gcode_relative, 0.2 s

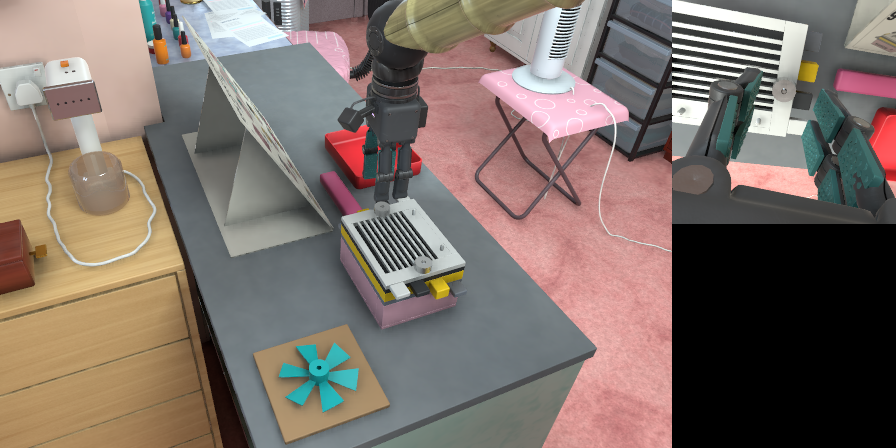R 785 -187 169, 1 0 -100, 86 -51 1, 47. Base. Camera 331 394 705, 52 -55 -65, -71 -70 2

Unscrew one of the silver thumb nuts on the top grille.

G91 G1 X0.3 Y-0.7 Z0.2
